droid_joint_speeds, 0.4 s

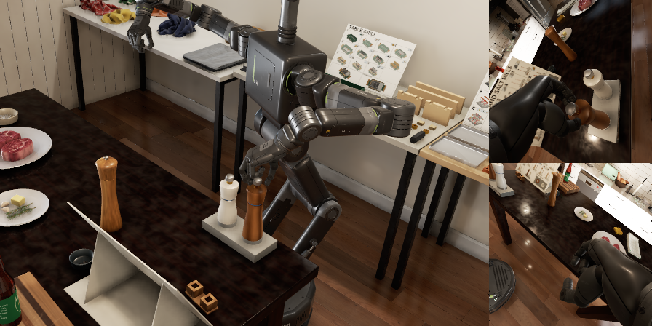R joints 86 86 -64 96 120 -84 -20, 370 -399 303, -16 19 -97, 76 64 0, 15, tips 17 26 107, 18 68 107, 6 44 74, -10 40 66, -21 39 60. L joints 69 108 -62 109 117 -63 -32, 316 474 239, 0 0 -100, -85 53 0, 31, tips 15 -24 124, 24 -70 126, 7 -69 125, -10 -41 65, -21 -39 59. Torso joints 385. Base. Camera 941 1566 1056, -40 -76 -52, -90 43 7

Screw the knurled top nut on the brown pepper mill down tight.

[0.00, 0.00, 0.00, 0.00, 0.00, 0.00, 0.00, 0.84, 0.000, 0.000, 0.000, 0.000, 0.000, 0.000, 0.000, 0.000, 0.000, 0.000, 0.000, 0.000, 0.000, 0.000, 0.000, -0.28, 0.17, 0.26, 0.59, -1.27, 0.13, 2.45, 0.67, 0.000, 0.000, 0.000, 0.000, 0.000, 0.000, 0.000, 0.000, 0.000, 0.000, 0.003, 0.001, 0.000, 0.000, 0.000, -0.001, 0.000, 0.000, 0.000]
